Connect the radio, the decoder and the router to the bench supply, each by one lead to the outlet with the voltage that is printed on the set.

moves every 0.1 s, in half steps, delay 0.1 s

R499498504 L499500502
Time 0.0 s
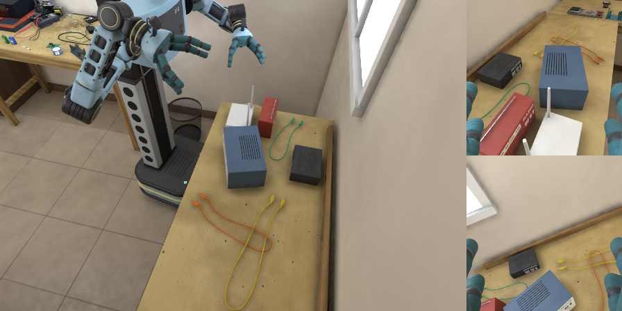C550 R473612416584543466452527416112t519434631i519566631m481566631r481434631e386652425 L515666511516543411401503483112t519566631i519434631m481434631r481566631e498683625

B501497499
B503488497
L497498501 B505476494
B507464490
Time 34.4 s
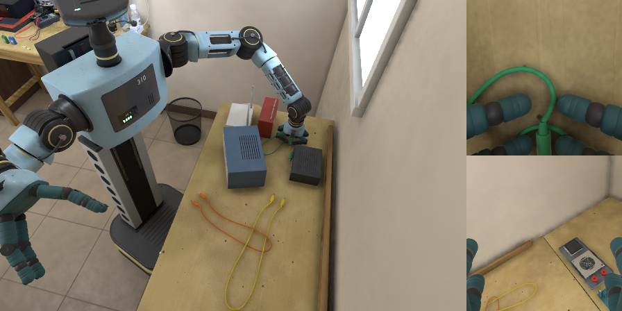C550 R433612301575544450436527428112t519434631i519566631m481566631r481434631e350652327 L566738470505599516596500471017t519517609i519483609m481483609r481517608e515645506

hold
Lt500495500i500505500m500504500r500496501
Lm500505500
Li500505500r500501501
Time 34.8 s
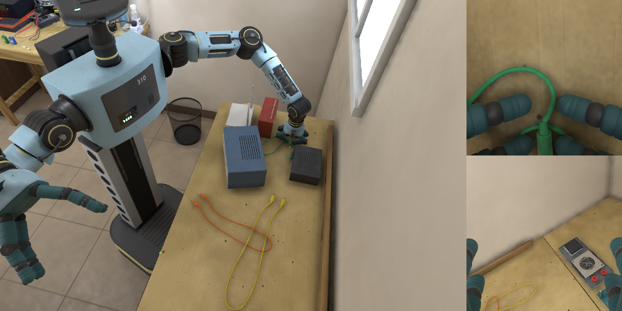C550 R433612300575544450436527428112t519434631i519566631m481566631r481434631e350652327 L566738470505599515596500471011t519513609i519486609m481486609r481515608e515645506

L497504503t500499499i500502499m500502499r500498500
Lt500496497i500506496m500506496r500493497
Lt500494496i500509494m500509494r500490495
Lm500508495
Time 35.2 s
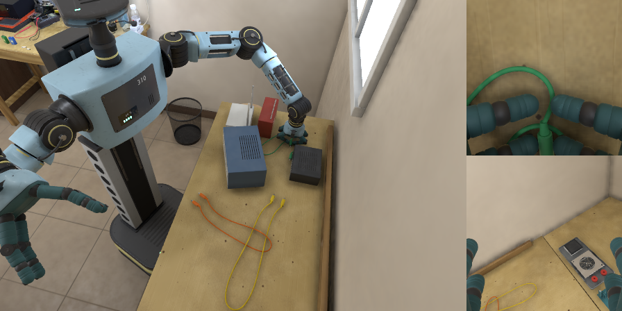C550 R433612300575544450436527428112t519434631i519566631m481566631r481434631e350652327 L566738470505599516596500471003t519510607i519491607m481489607r481513607e515645506

Lt500497499i500504498m500507496r500492497
Lt500504503i500494504m500498502r500499503
Lm500498503
Lr500498503
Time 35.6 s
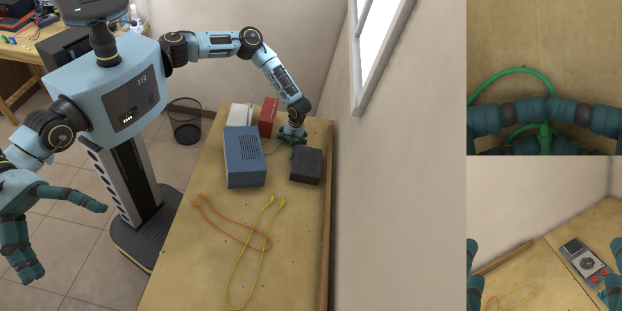C550 R433612300575544450436527428112t519434631i519566631m481566631r481434631e350652327 L566738470505599516596500471003t519510608i519491607m481488609r481512608e515645506

Lr500498503
Lt500500501m500500501
hold
hold
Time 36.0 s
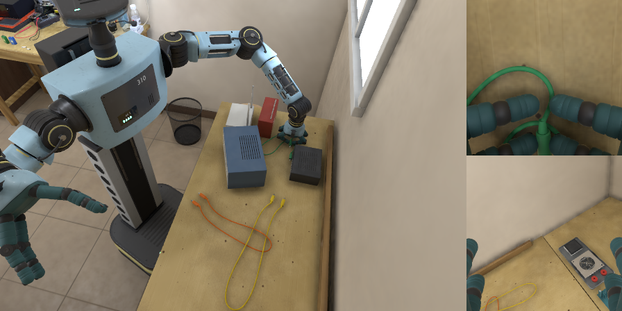C550 R433612300575544450436527428112t519434631i519566631m481566631r481434631e350652327 L566737470505599515596500471006t519511609i519489609m481487610r481512609e515645506

L497504503m500501500
L497502503
L497494503
L497488503502500501500m500502499r500498501
L498486506510500497500
L501488509517500494500
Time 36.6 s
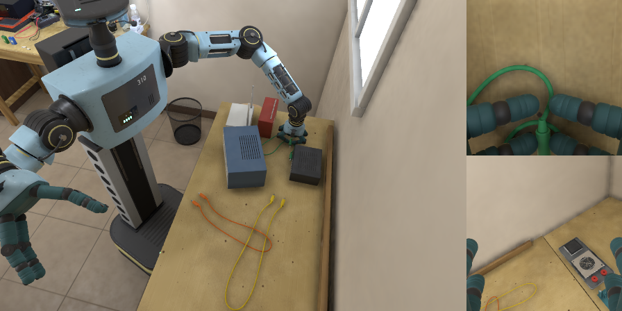C550 R433612301575544450436527428112t519434631i519566631m481566631r481434631e350652327 L566736470505598517596500471006t519511609i519489609m481487610r481512611e515644506

L500490511525502493500m500503498r500498499e510492474
L502492512525500493500e509490473
L501496507519500495500r500498498
L500502504m500503498
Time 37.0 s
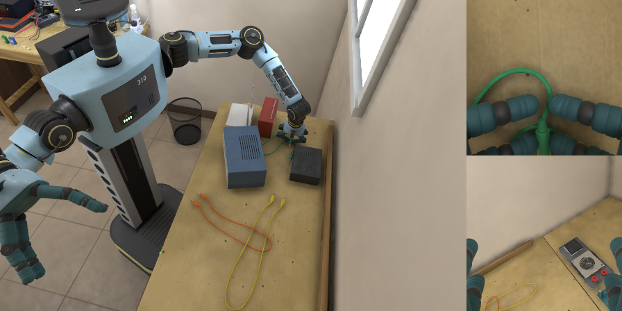C550 R433612300575544450436527428112t519434631i519566631m481566631r481434631e350652327 L567735472509595529596500471006t519511609i519489609m481488610r481511611e516643503

Lr500498497
Lm500503498
Lr500498497
Lm500503498
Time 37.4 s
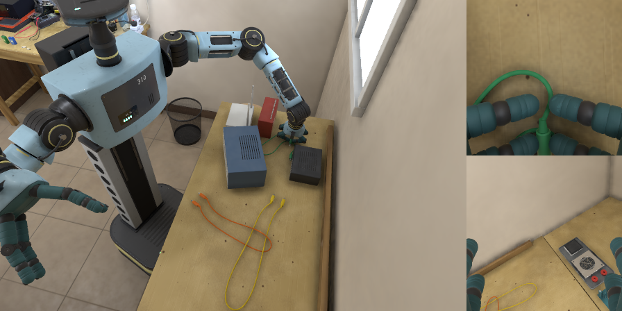C550 R433612301575544450436527428112t519434631i519566631m481566631r481434631e350652327 L567735472509595531596500471006t519511609i519489609m481488610r481512610e516643502

hold
Lm500503498
hold
L499500502499504502500m500503498
L499502502499512504500r500497498
